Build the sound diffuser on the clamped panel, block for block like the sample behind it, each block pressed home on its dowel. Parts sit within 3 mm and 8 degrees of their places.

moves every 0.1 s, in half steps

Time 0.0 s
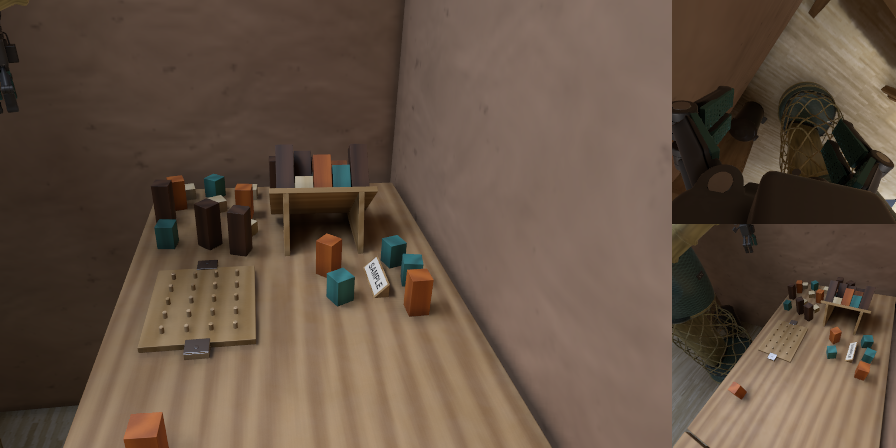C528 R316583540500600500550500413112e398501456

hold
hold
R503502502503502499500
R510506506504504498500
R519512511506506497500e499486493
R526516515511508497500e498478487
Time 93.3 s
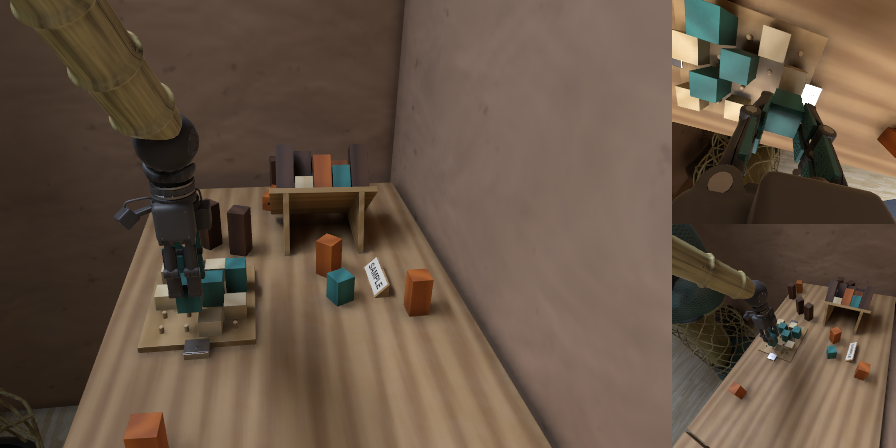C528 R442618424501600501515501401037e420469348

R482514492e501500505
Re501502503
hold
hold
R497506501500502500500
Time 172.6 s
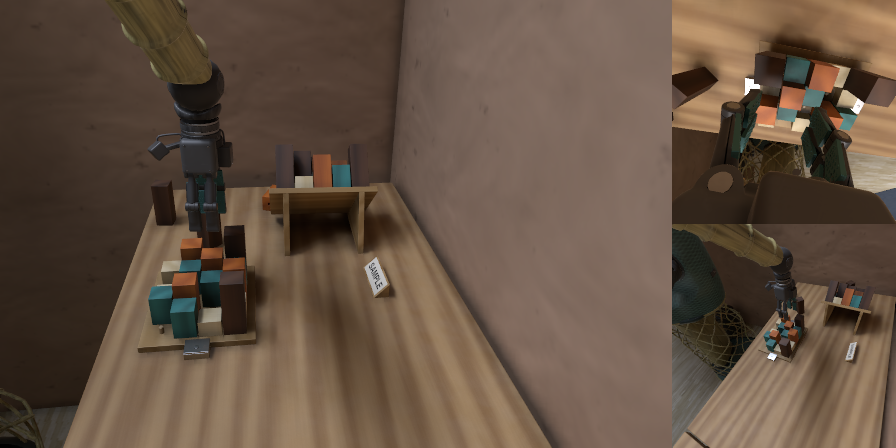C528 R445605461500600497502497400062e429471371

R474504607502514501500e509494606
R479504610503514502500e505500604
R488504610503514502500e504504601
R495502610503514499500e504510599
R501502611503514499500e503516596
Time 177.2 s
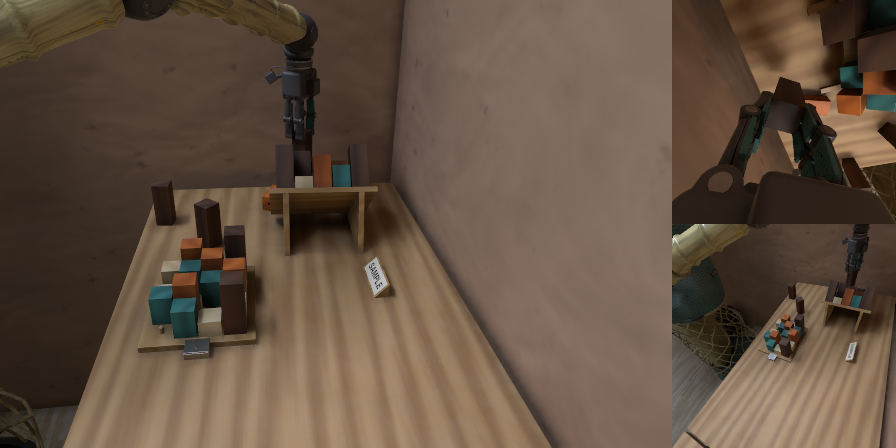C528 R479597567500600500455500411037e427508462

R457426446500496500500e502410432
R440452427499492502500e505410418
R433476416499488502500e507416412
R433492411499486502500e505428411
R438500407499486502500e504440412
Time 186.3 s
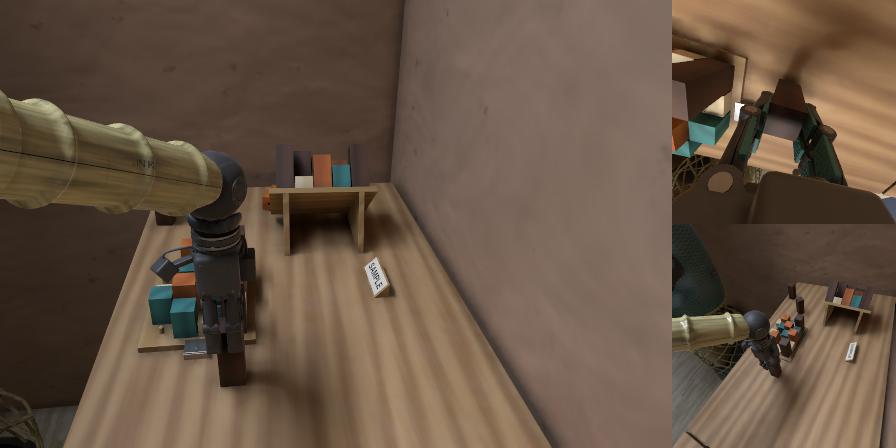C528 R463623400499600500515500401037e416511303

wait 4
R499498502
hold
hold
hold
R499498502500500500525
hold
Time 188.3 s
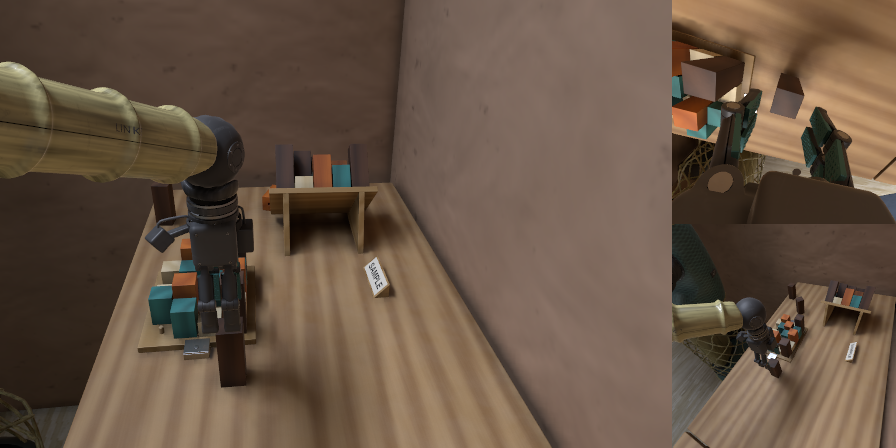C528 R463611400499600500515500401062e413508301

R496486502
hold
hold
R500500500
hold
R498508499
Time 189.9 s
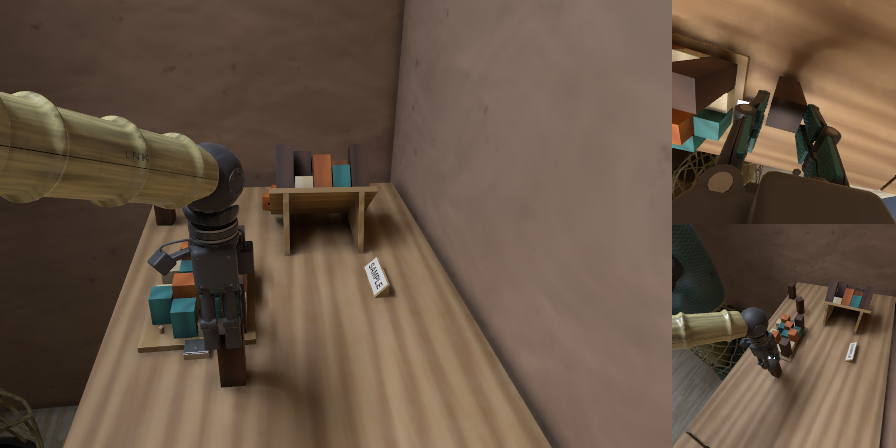C528 R462620400500600500515500401037e415511302

R499500502500500500463
hold
R497496501
R497476501
R499448502e484486491
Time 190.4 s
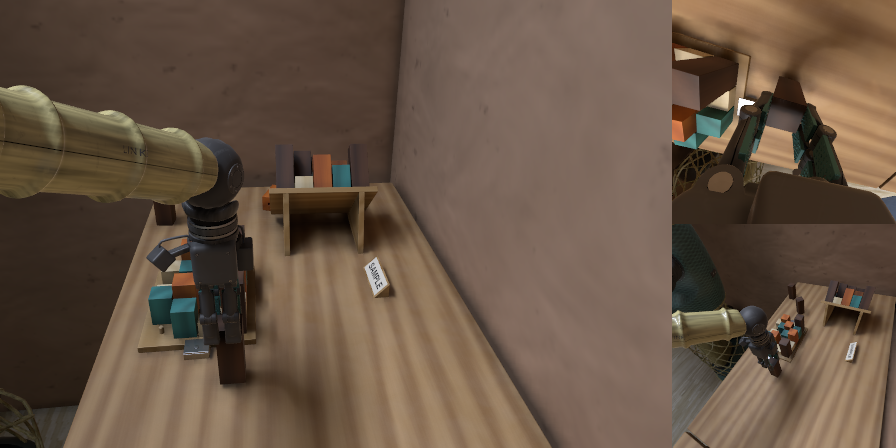C528 R462617400500600501515501401037e414510302

R499420502e476478489
R498412503e475478488
R497430505e486536471
R497456505e501586466
R498474503e505576475
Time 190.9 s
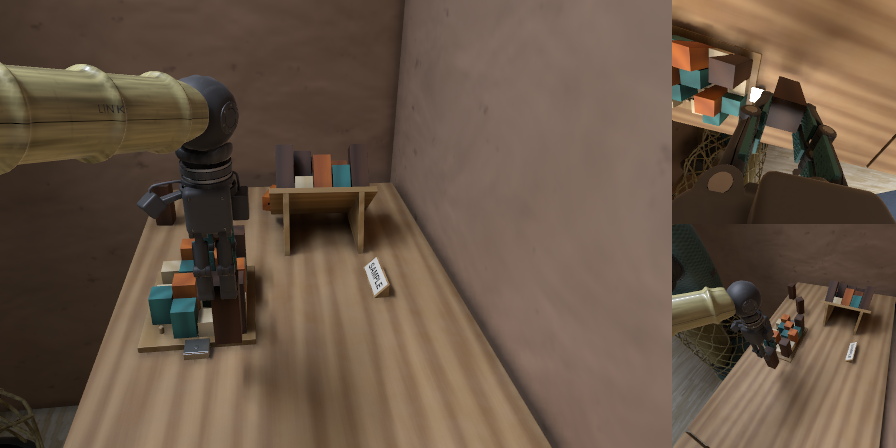C528 R462600401500600501515500401037e410516295

R499474506e505538491
R494470510e504516500
R492468514e503512499
R486466529e507492508
R476460555e516452532
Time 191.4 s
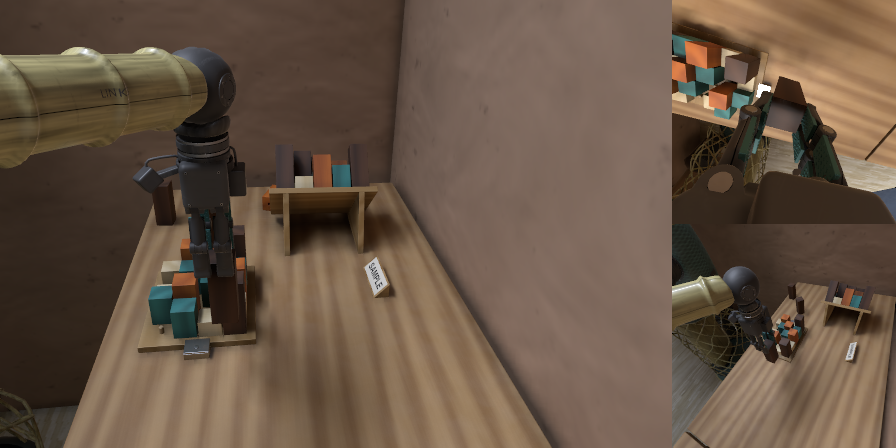C528 R461593403500600500515500401037e412519296

R468462576e527448545
R462478582e531458550
R463492580e529456554
R466498580e529444562
R468502576e529444570
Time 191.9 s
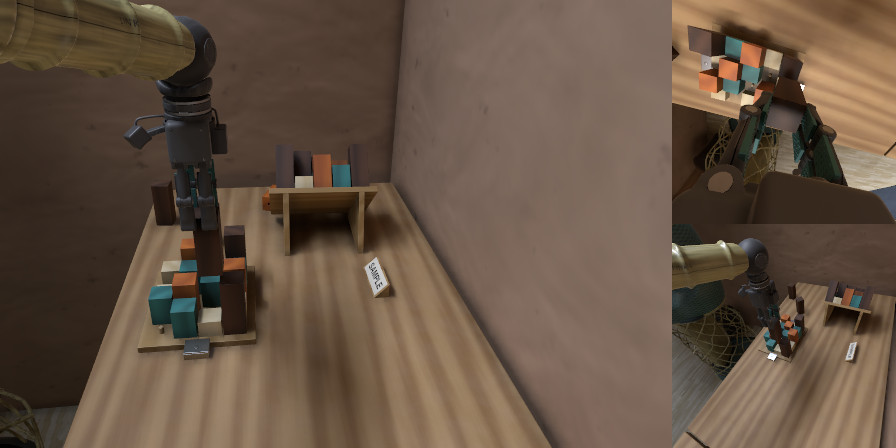C528 R451587425501600499515499401037e420501312

R474508561e524460560
R481510545
R488504525
hold
hold
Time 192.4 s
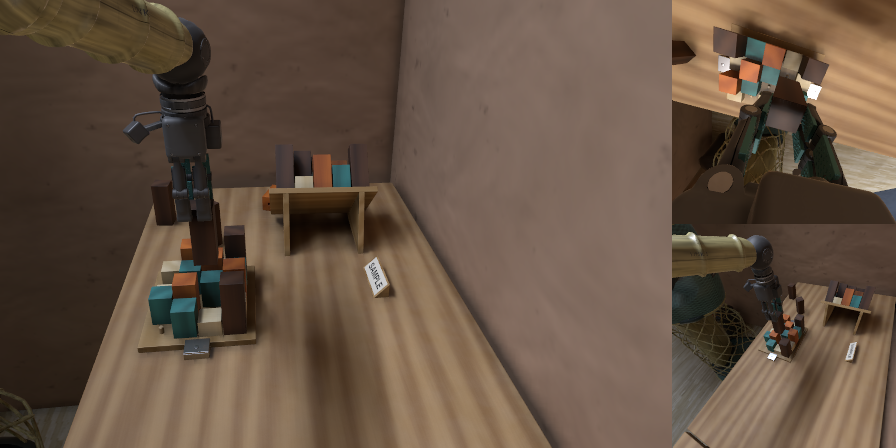C528 R447589435500600500515500401037e424494323

hold
hold
hold
R500506500500498500500
R500520500
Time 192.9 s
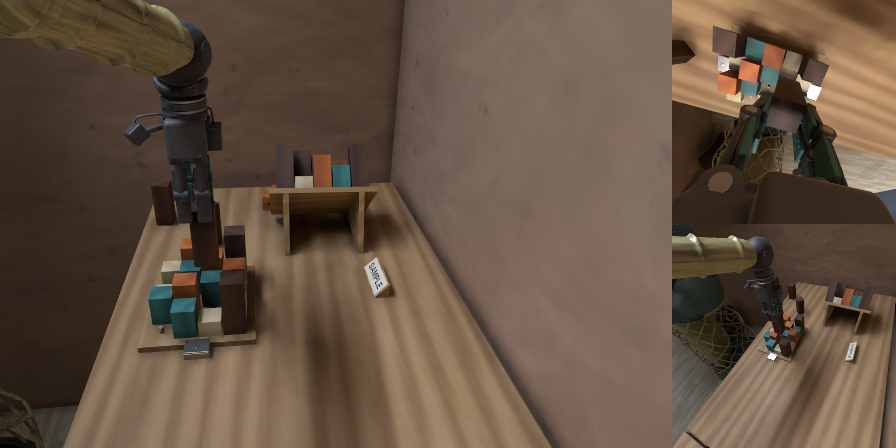C528 R447590435500600500516500401037e424495323

R500546500500498500500
R499568502e521518516
R499578502e524524518
R500578500e524522518
R500562500e519518515
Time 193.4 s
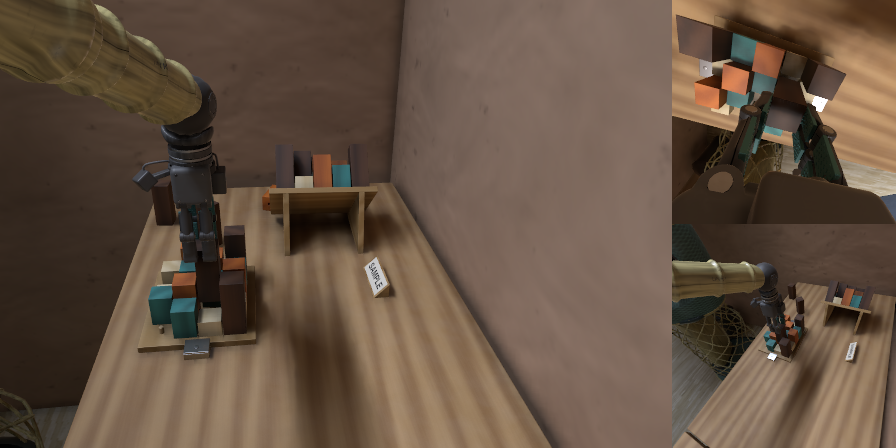C528 R447609434500600500516500401037e429499327

R500540500e512512511
R497518501e506506506
R497504501
hold
hold
R499500502
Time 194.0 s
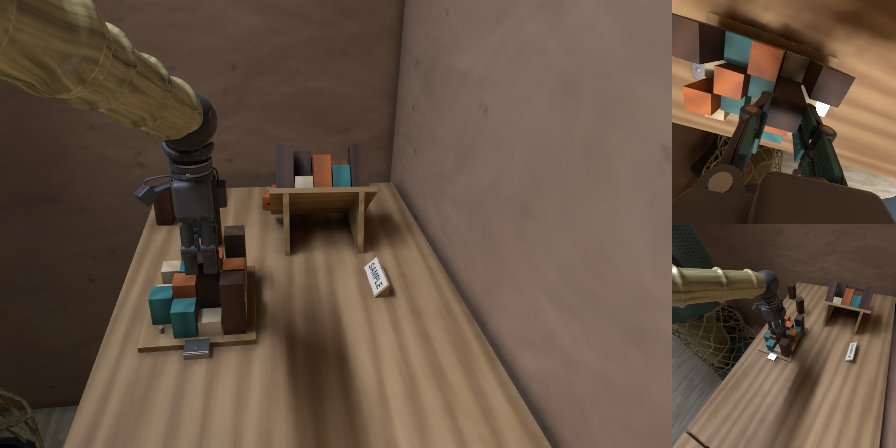C528 R447613434500600500516500401037e431500329

R497504501
R497510501
R497516501
R499520502
R499522502
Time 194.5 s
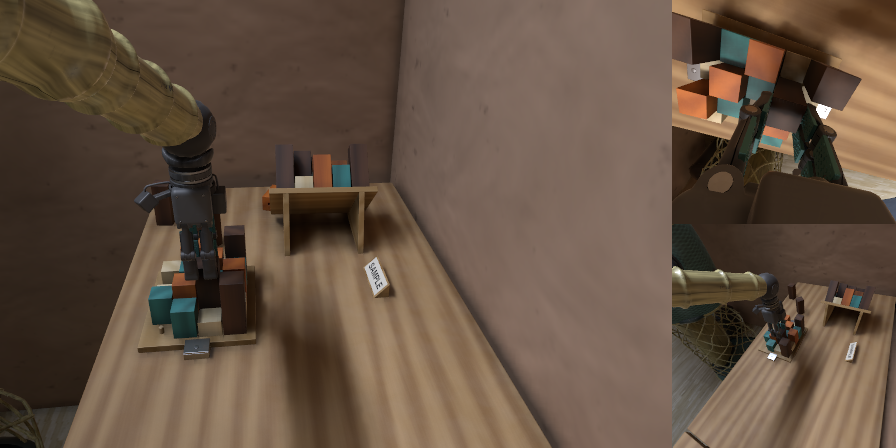C528 R447616435500600500516500401037e432501330

R500518500
R497518501
R497520501
hold
R497508501e501508498
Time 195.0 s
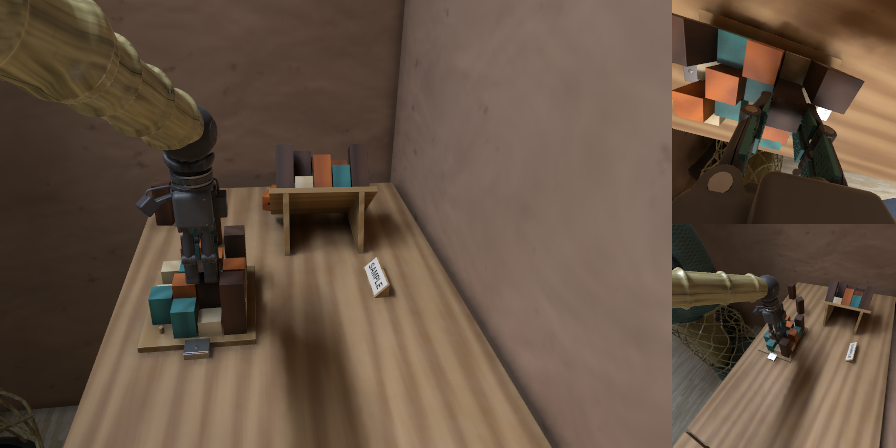C528 R447617434501600500516500401037e433501331

R497496501e498506492
R497494501e497504494
hold
hold
hold
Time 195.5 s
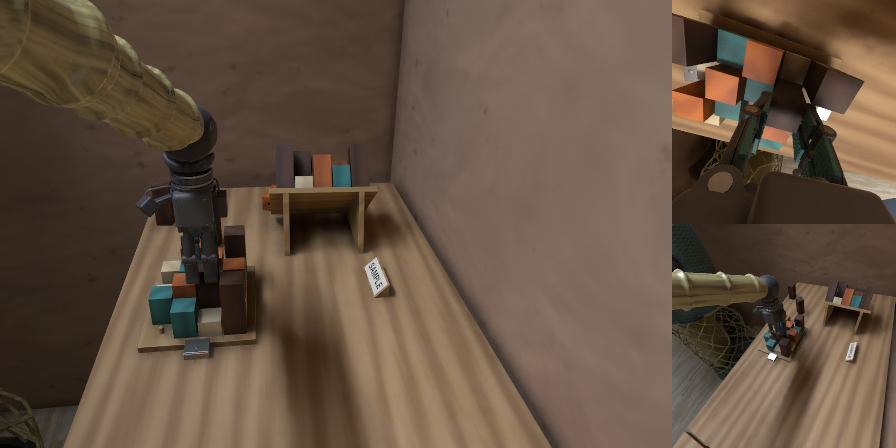C528 R447617434500600500516500401037e432501330

R497494501500500500513
hold
R499494502
hold
R500488504500500500512
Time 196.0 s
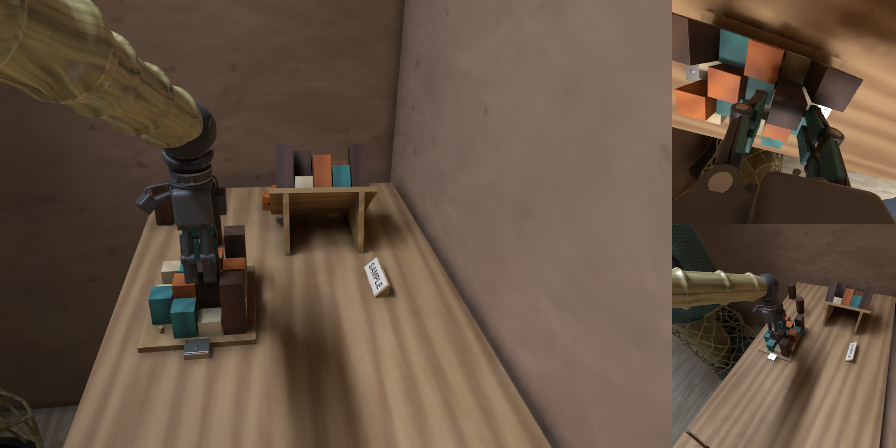C528 R447616435501600500516500401050e432501330

R498464508
R492450526500506500500
R484452556500514500500e508464546
R480468583499522502500e521458581
R479486598501530503500e525456606
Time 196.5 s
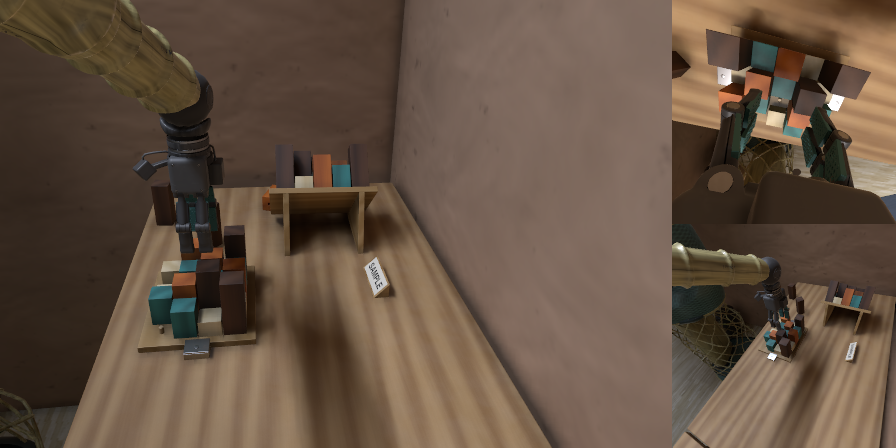C528 R445606445500600500506500400062e433493340

R478498600502534501500e523460612
R477502597500536500500e521468613
R477504593500536500500e517474608
R480506592502536501500e511478603
R480506592502536501500e506480602
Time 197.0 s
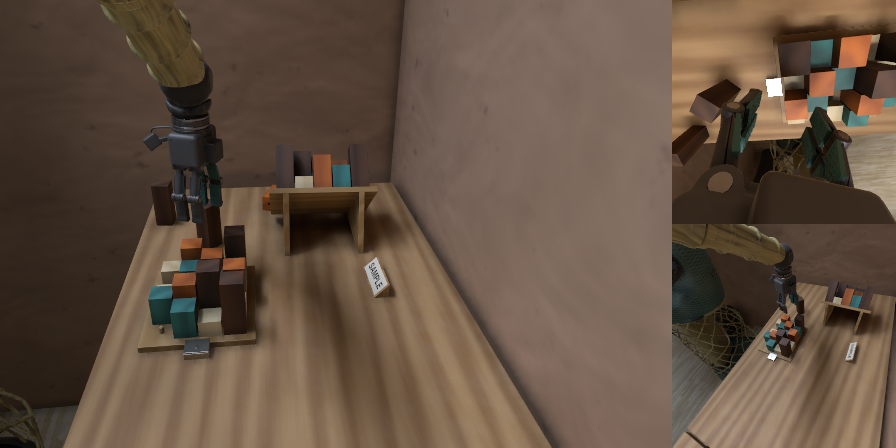C528 R439607471500600499474499404062e438484370

R479506594503536499500e502484605
R477506597503534499500e500488606
R478508600502534501500e496492608
R480510588502528501500e495498594
R485512567502516501500e497502570
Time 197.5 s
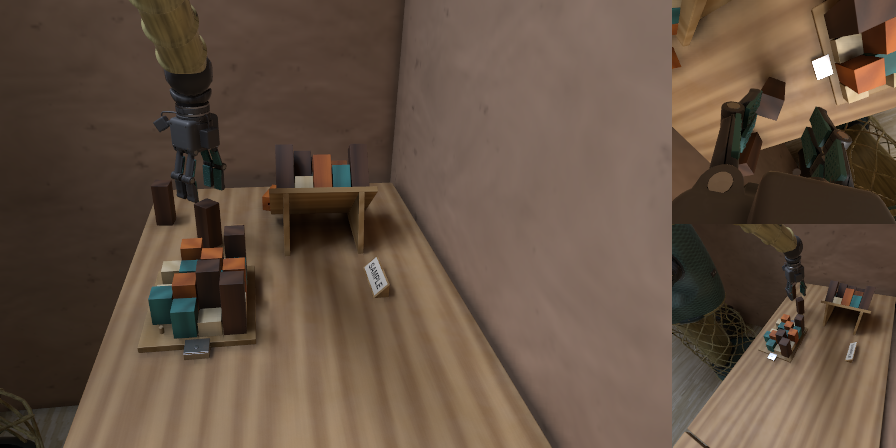C528 R433609496500600499445499416062e437481399

R492510539503508499500e500504541
R498504515
R499500502
hold
hold
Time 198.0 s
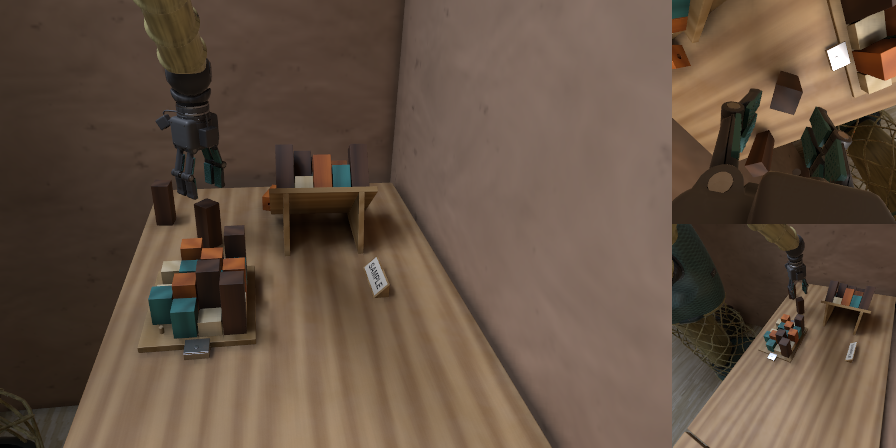C528 R432610501500600501442501418062e437481405

hold
hold
hold
R501500498
hold
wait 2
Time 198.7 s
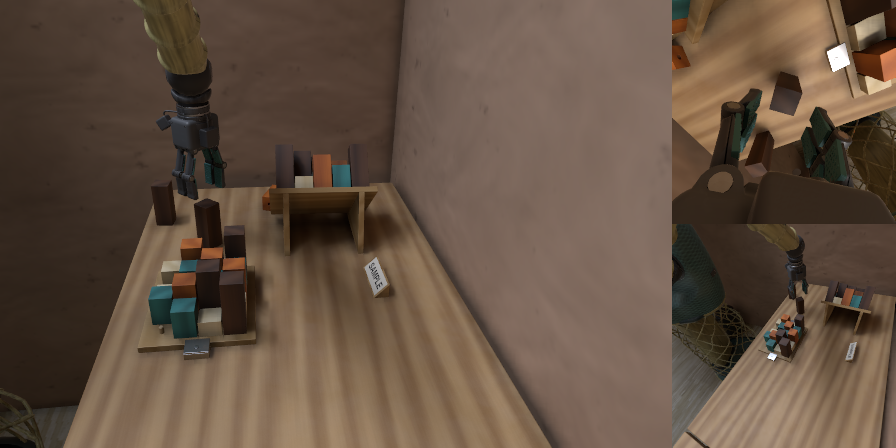C528 R432610501500600501443501418062e437481404

R499518502500498500500
R501534503500496500500
R502542501e511524518
R503538499500500500486e511522513
R501528498500500500500e507516511
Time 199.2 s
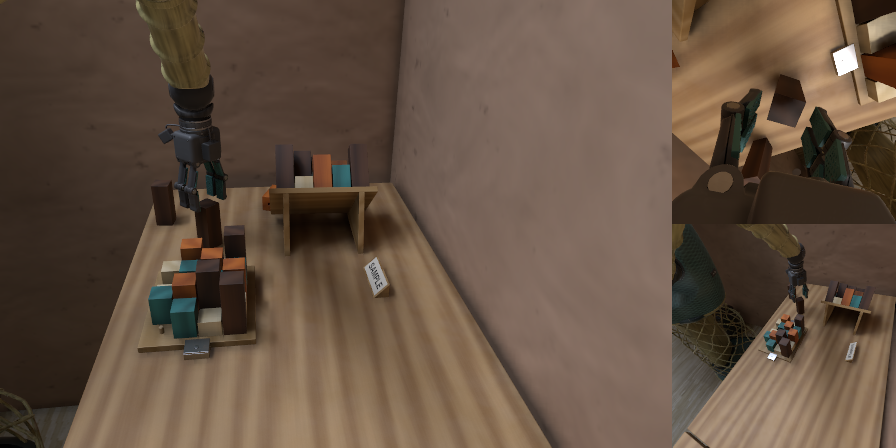C528 R433618501500600500444500417060e439485407

R498516499
hold
R499500502
R500498500500500500460
R500500500500500500460
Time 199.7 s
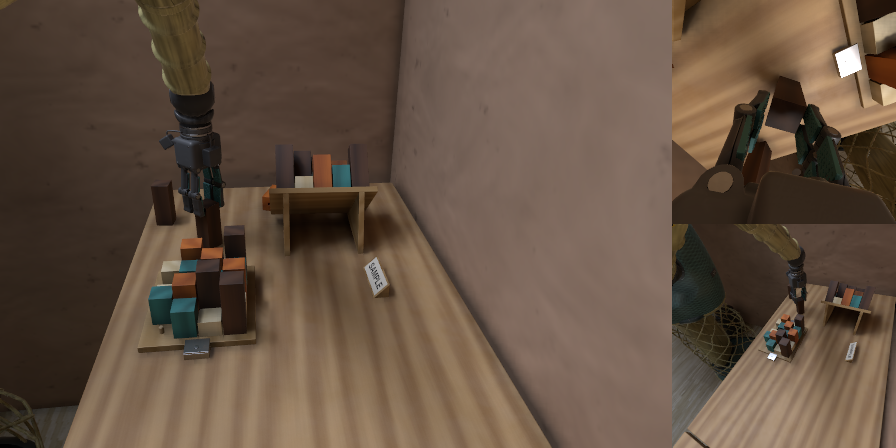C528 R432620501500600500444500417045e439486408

R500500500500500500462
hold
R499494502
R499470502
R499442497e488474472
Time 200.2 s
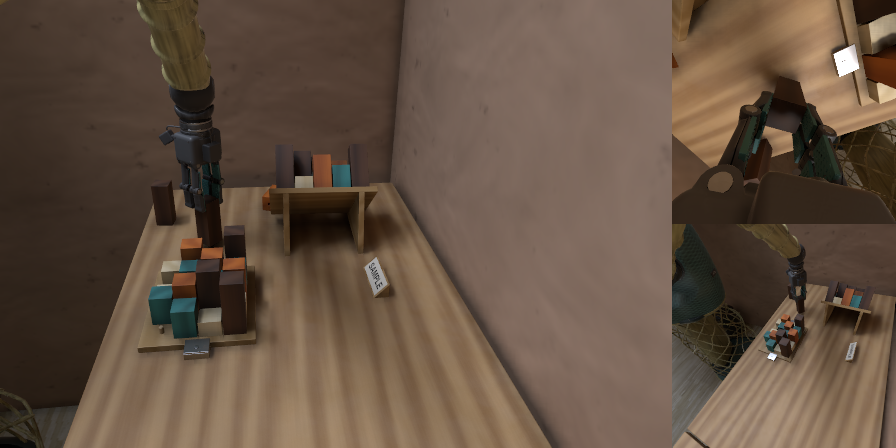C528 R433616501500600501444500417037e439485408

R499416481500496500500e485466445
R502406460498492499500e484464424
R503416435500482500500e486472403
R504436417500472500500e490486388
R504458408497466501500e494500386
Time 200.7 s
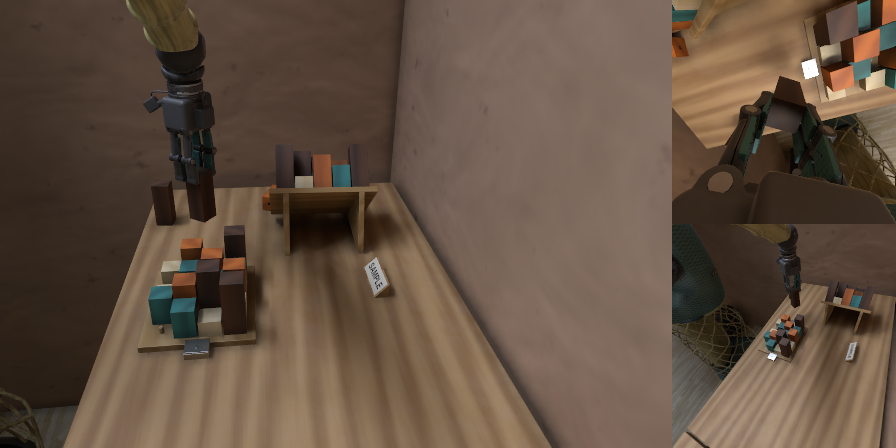C528 R433597489501600501455501411037e435477385

R504472408497462501500e494510393
R504480412498462499500e493516395
R503480414498462499500e492520397
R503480414498462499500e488524396
R505482411497462501500e482530393
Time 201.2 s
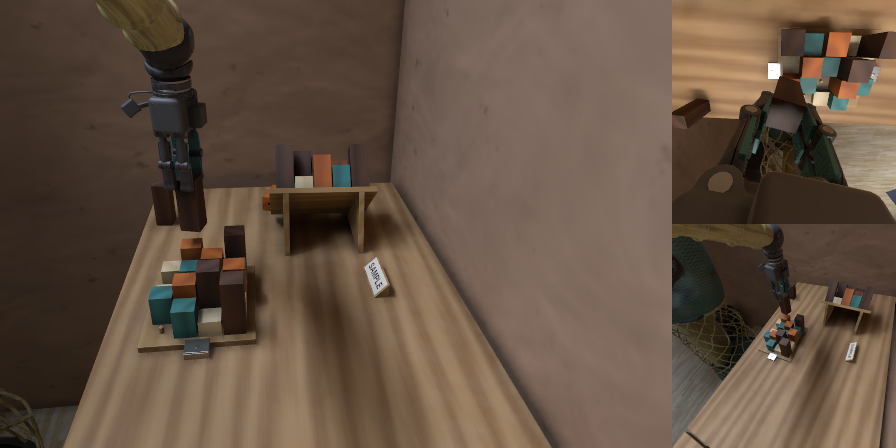C528 R434590463500600501492501400037e433482356

R505484406497462501500e478538389
R505486406498466499500e477544388
R502498423498476499500
R502510448497486501500
R502510476497494501500
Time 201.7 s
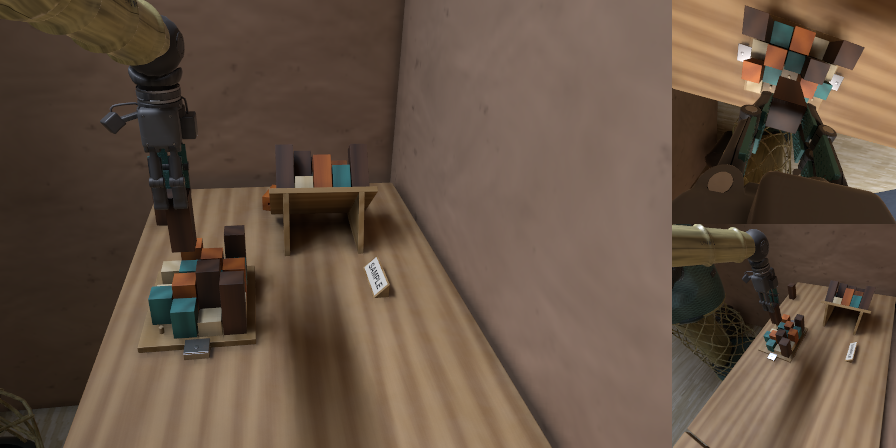C528 R436589443500600500515500401037e428492330

hold
R498500499
hold
hold
R500508500
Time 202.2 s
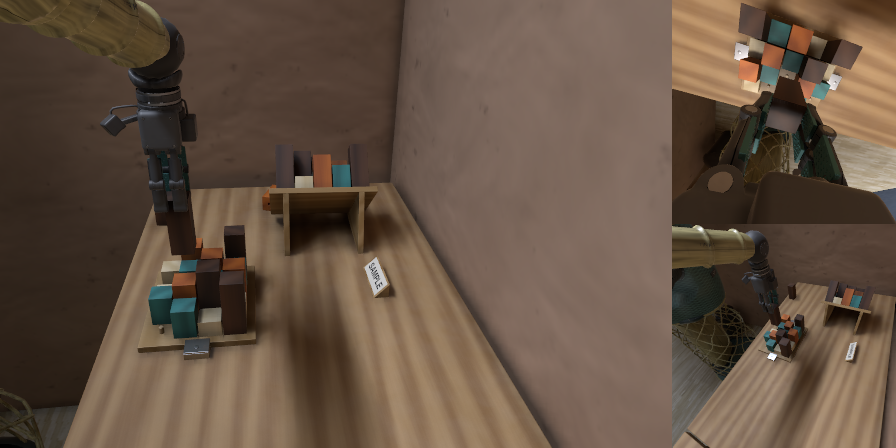C528 R436589443500600500515500401037e427492330

R500516500500498500500
R498532499
R498548499e514516508
R500556500e516520512
R499556502e517518514
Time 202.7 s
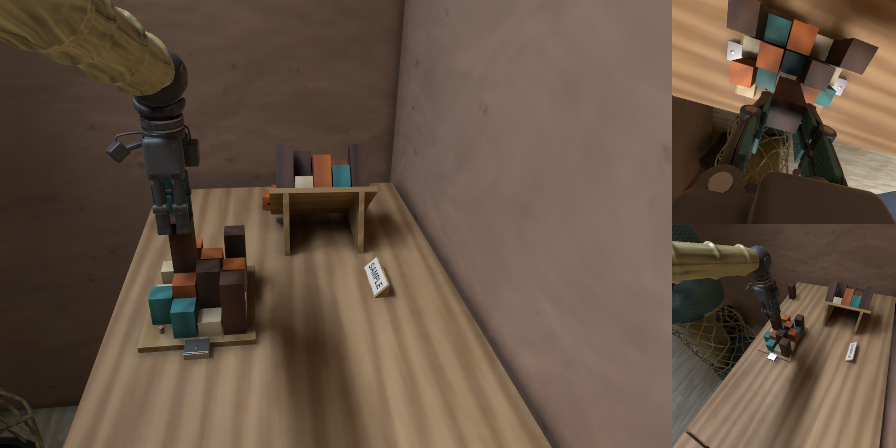C528 R436599442500600500516500401037e430495332

R499554502e518516517
R499552502e517514514
R500546500e514512515
R500538500e512512511
R500528500
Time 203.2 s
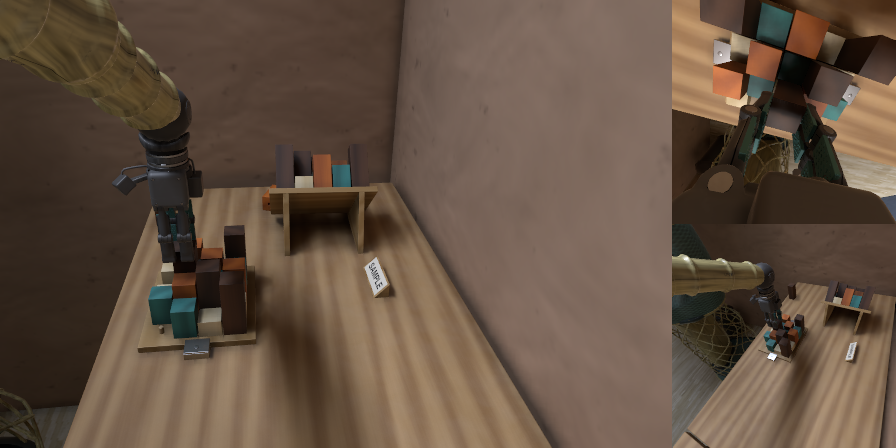C528 R436614443500600500516500401037e434499336

R497522501
R497520501
R500528500
R502536501
R503542499
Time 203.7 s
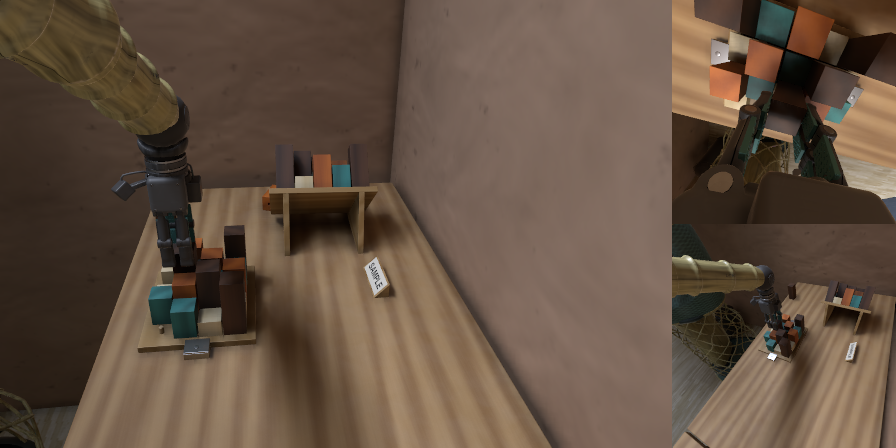C528 R435616443501600500516500401038e435499338

R503538499
hold
R501514498
R501502498e499508490
R500498500
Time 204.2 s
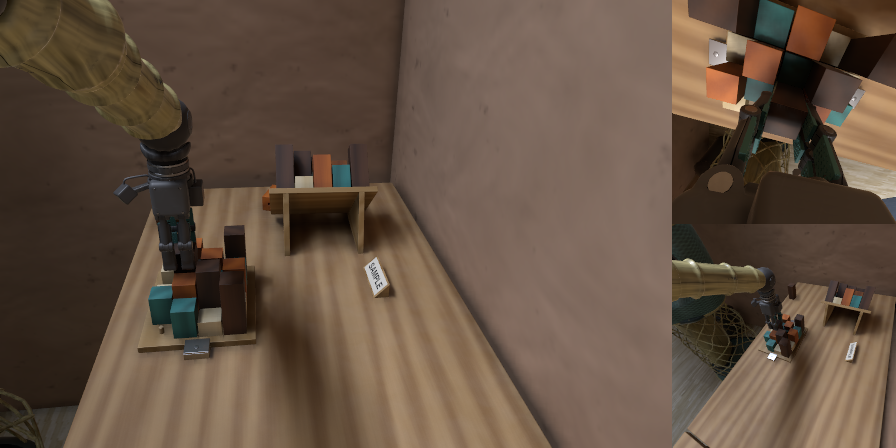C528 R436617443500600500516500401037e436500338

hold
hold
R499496502499502502500
R502496501500502504500
R503504499500502504500
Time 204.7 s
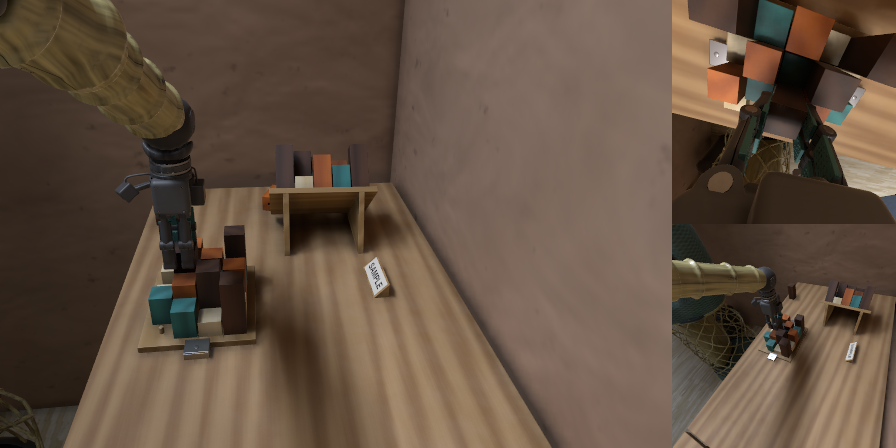C528 R436616443498600500515500401037e436500338

R500512500
R499512502
R499516502
hold
hold
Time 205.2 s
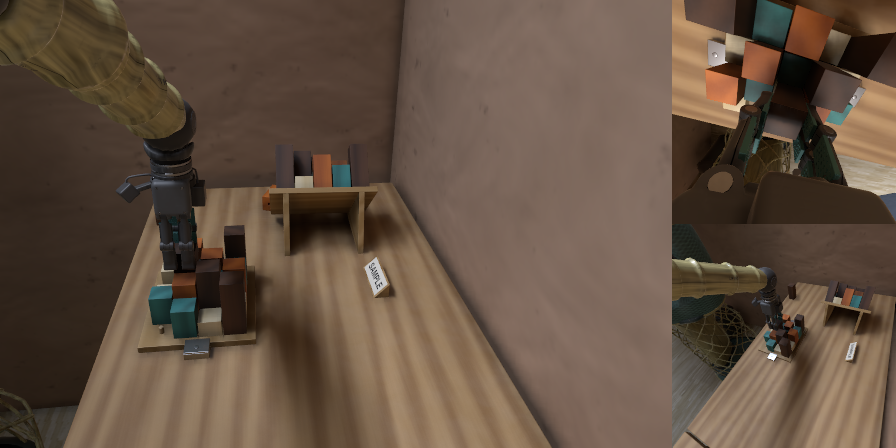C528 R436617443498600499514499401037e436500339

R500504500
R498494499
R497490501
R497492501
hold
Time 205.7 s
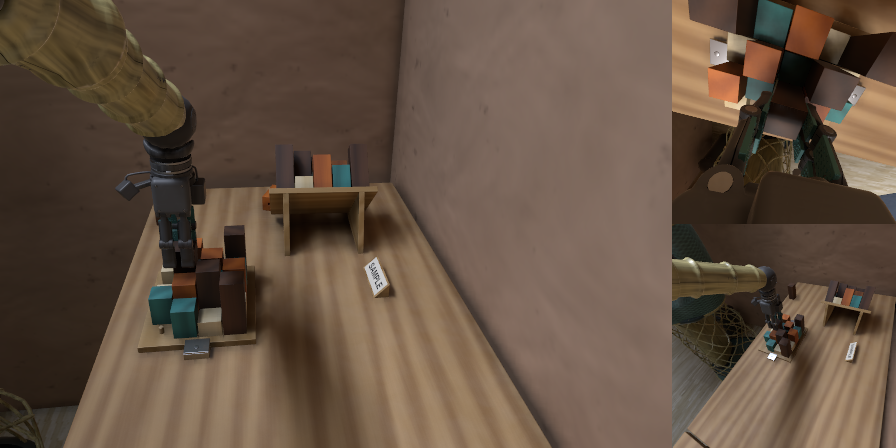C528 R436616443497600500514500401037e435500338

hold
hold
R500500500
R499508502
R499514502
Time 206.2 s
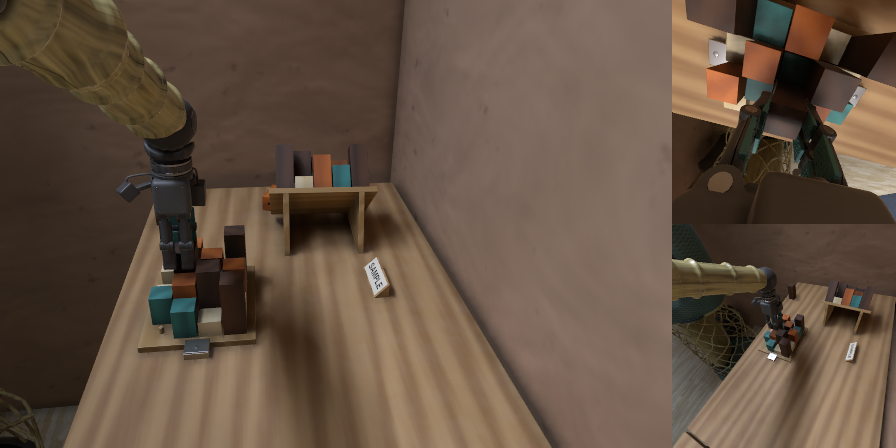C528 R436617443497600500514500401037e436500338

R499514502e506510501
R500514500
R500514500
hold
hold
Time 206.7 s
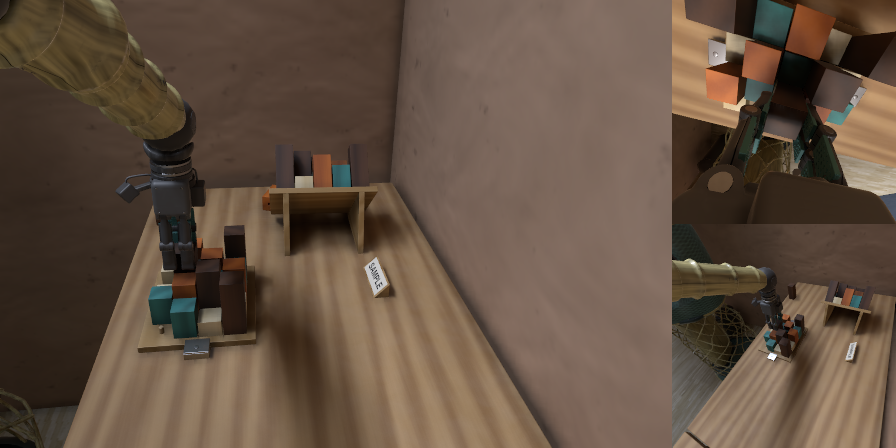C528 R436617443498600499514500401037e436501338

R500502500
R500492500
R498490499
hold
hold
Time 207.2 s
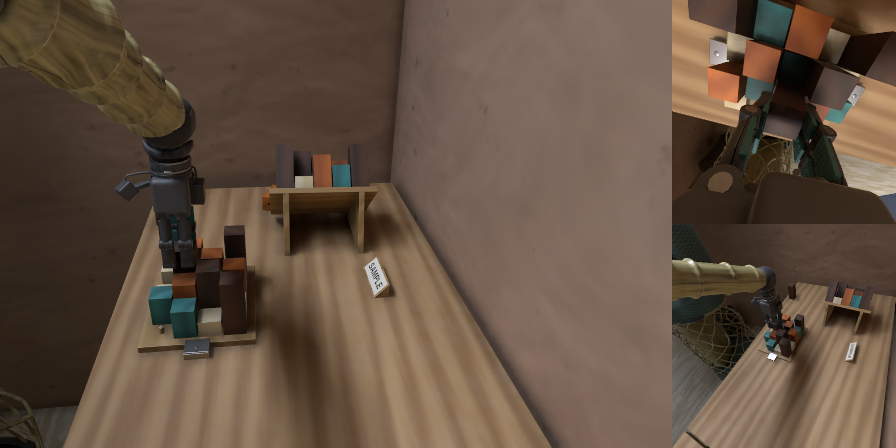C528 R436616443498600500514500401037e435500337

hold
R499500502
R499502502500498500500
R499508502
R499514502
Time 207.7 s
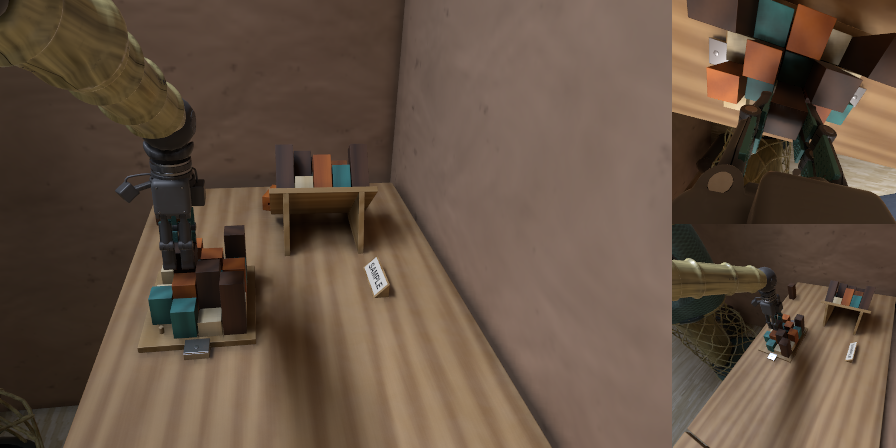C528 R436616443498600500515500401037e436500338

R500514500
R500514500
hold
hold
R500502500
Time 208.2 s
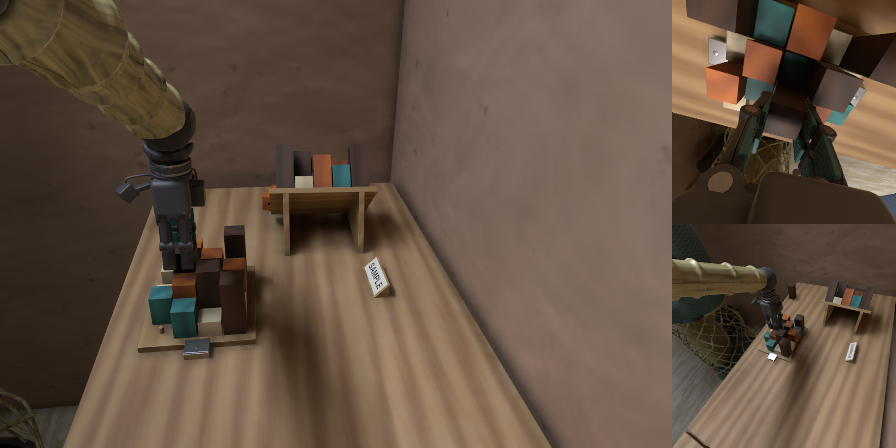C528 R436617443498600499515500401037e436500339

R498494499
R498490499e498504492
hold
hold
R499500502
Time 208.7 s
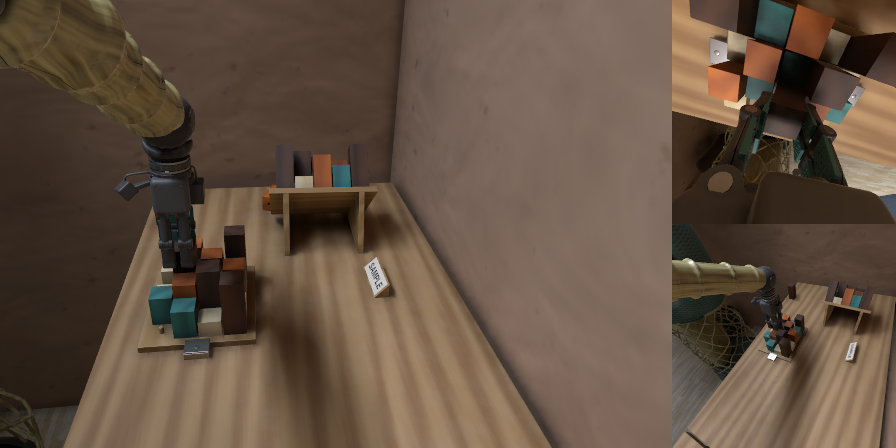C528 R436616443498600500515500401037e436500337

hold
hold
hold
R499502502500502500500
R499510502
R499514502
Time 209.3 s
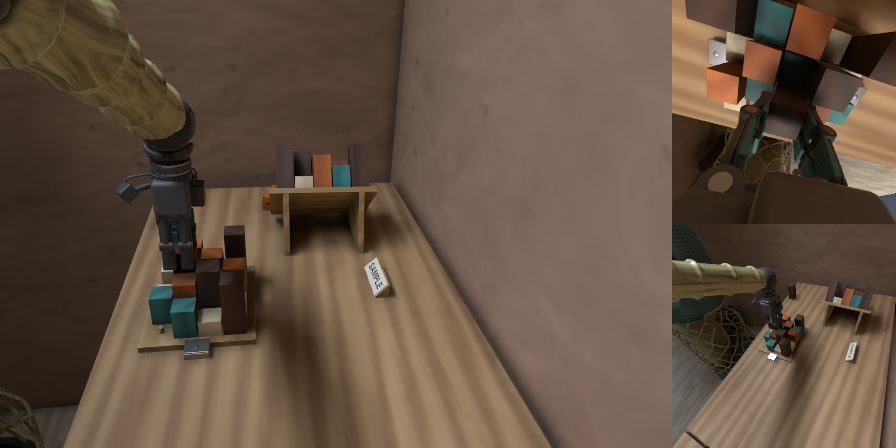C528 R436617443498600500514500401037e436501338

R500512500
R500514500
hold
hold
R500504500
R500494500
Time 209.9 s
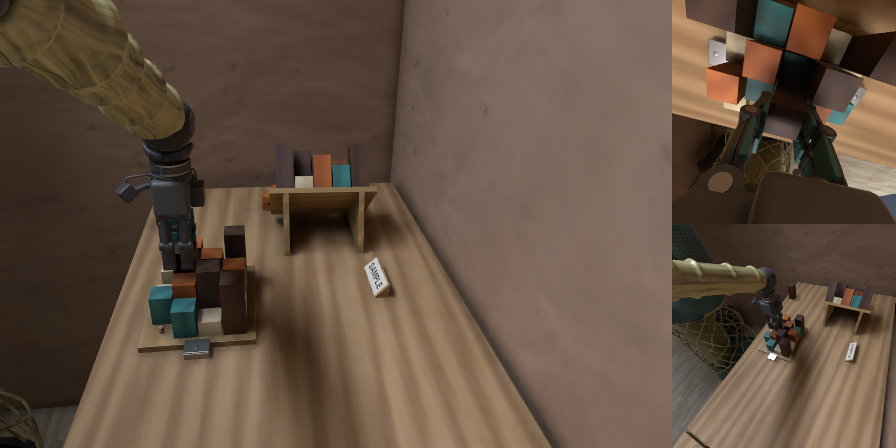C528 R436617443498600500514500401037e436500338

R498490499
R497492501
hold
hold
R502498501503500502500
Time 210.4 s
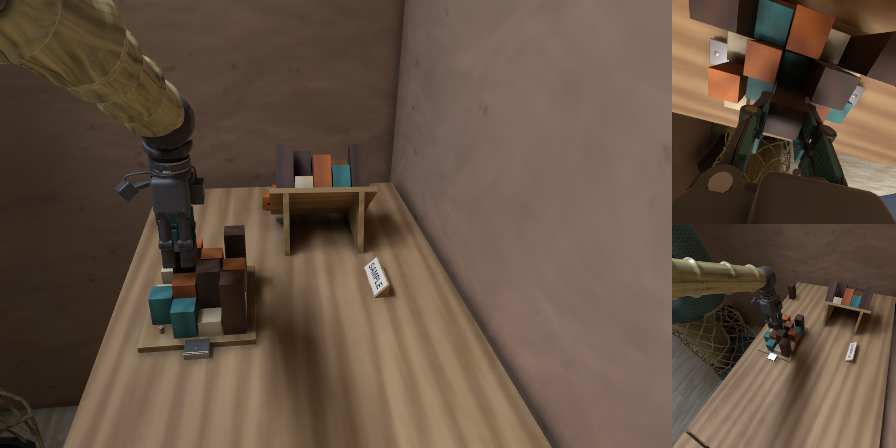C528 R436616443498600499515500401037e436500338

hold
hold
hold
R501500503501500498500
hold
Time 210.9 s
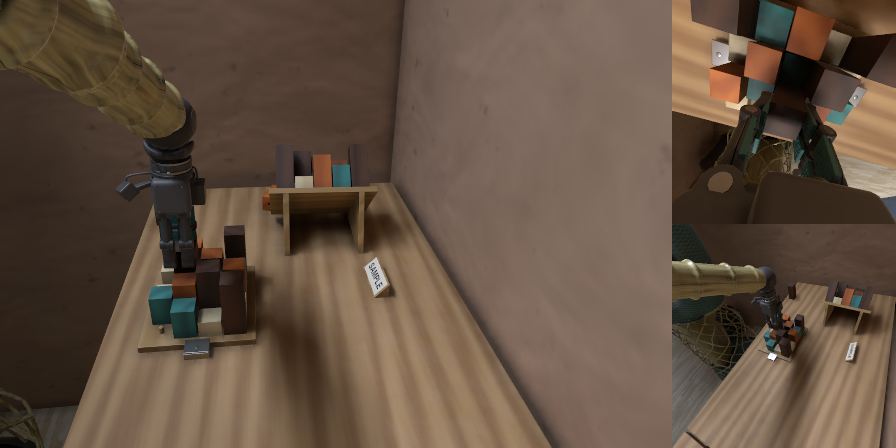C528 R436616443497600501515502401037e435501336

hold
hold
R499504502500498500500
R497512501
R498518499
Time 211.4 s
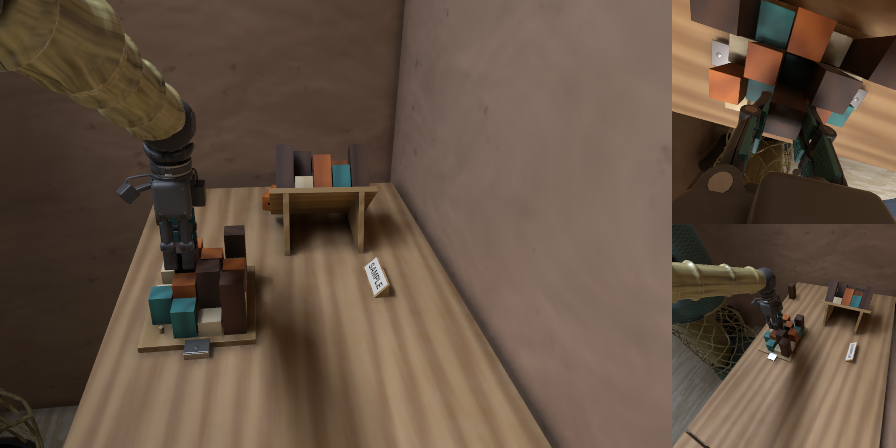C528 R436617443498600502515502401037e436501337

R500512500e504510500
hold
hold
R497498501
hold
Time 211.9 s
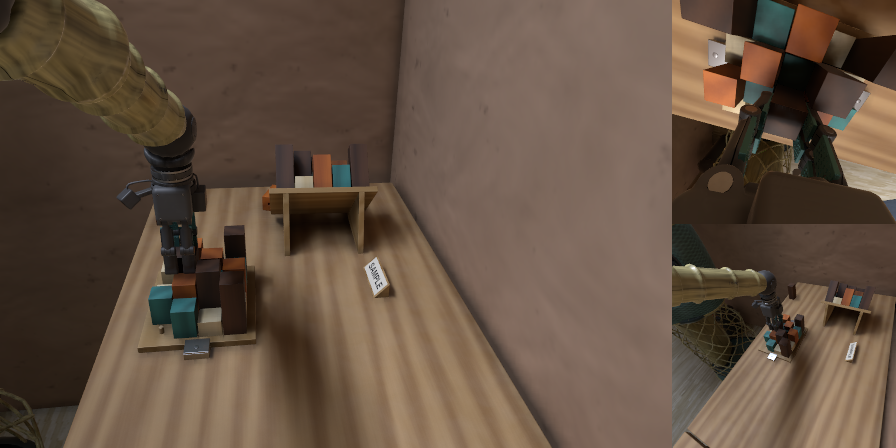C528 R436619443498600502515502401037e436502337

hold
hold
hold
hold
R499500502500500500510
R499500502500500500509
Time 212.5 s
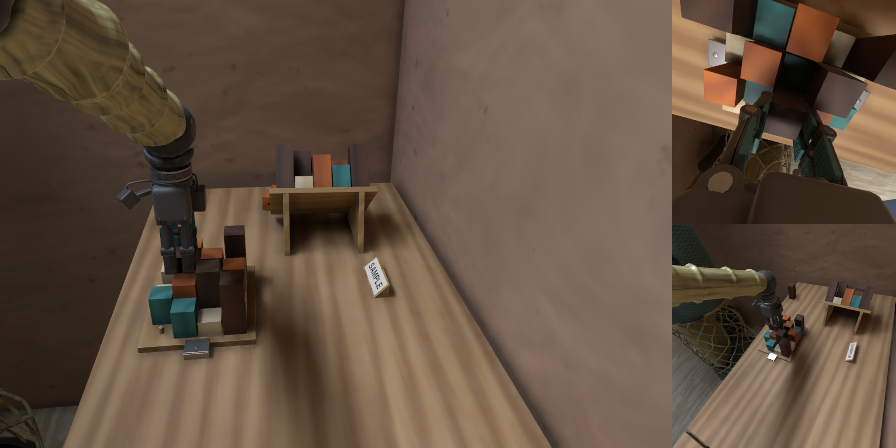C528 R436619443498600502515502401039e436502337

hold
hold
R499482502
R499450502498500496500
R502444501496500495500
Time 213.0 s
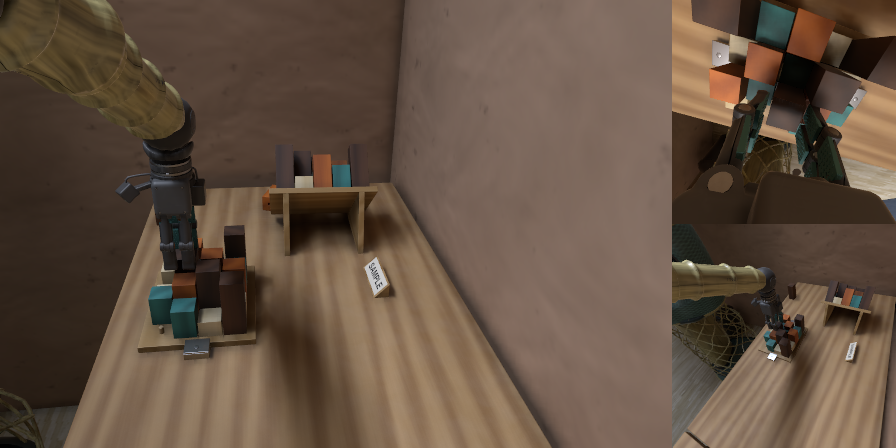C528 R436614443499600501515501401046e435500336

R505468503e495490497
R510494503e503504499
R508504502500500500500
hold
hold
